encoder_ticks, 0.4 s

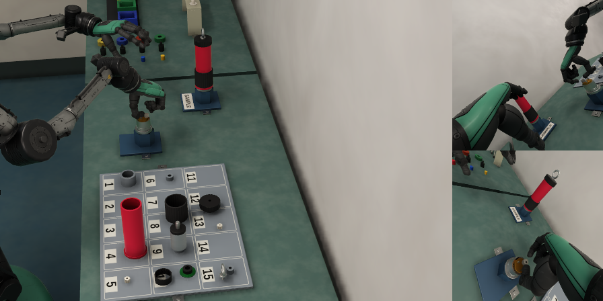R joints 31 15 -38 84 14 -65 24, 556 -65 88, -1 0 -100, 98 22 -1, 8, tips 17 30 106, 18 63 108, 6 43 73, -10 41 65, -22 40 58. L joints 35 18 -7 52 104 -62 -92, 620 166 154, 39 -60 -70, -39 59 -71, 96, tips 15 12 123, 21 -106 124, 4 -106 125, -12 -107 122, -28 -104 102. Torso joints 341. Base. Camera -124 -1665 1184, 41 71 -58, 86 -50 0
2404,2215,1619,3007,2210,1303,2322,8,17,30,106,18,63,108,6,43,73,-10,41,65,-22,40,58,2442,2256,1966,2643,3228,1343,1001,96,15,12,123,21,-106,124,4,-106,125,-12,-107,122,-28,-104,102,341,0,0,2048

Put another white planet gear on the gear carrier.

2407,2231,1631,3044,2226,1270,2316,12,17,28,106,18,66,108,6,43,74,-10,41,65,-21,39,60,2441,2257,1966,2644,3227,1343,1001,96,15,12,123,21,-106,124,4,-106,125,-12,-107,122,-28,-104,102,341,0,0,2048
